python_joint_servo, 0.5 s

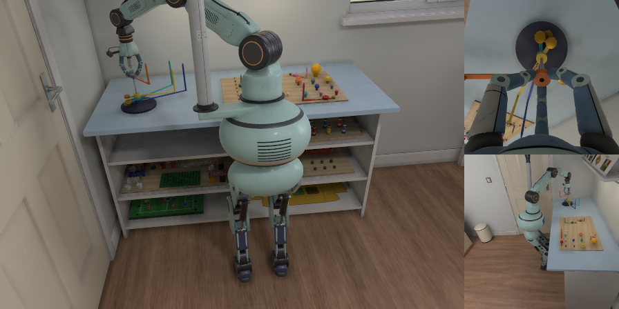R joints -50 53 57 -6 65 47, 409 510 944, 0 0 -100, 100 10 0, 23, tips 0 -19 146, 17 9 146, -17 10 146. Torso joints 291. Base. Camera -1275 254 1536, 84 -9 -54, -14 -99 -5
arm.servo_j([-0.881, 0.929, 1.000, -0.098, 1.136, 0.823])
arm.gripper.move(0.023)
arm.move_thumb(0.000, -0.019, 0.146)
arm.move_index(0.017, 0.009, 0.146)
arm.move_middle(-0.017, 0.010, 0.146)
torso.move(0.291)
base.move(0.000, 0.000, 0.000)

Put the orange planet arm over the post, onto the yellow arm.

arm.servo_j([-0.878, 0.934, 1.007, -0.099, 1.122, 0.822])
arm.gripper.move(0.008)
arm.move_thumb(0.000, -0.004, 0.139)
arm.move_index(-0.003, -0.002, 0.135)
arm.move_middle(0.002, 0.000, 0.136)
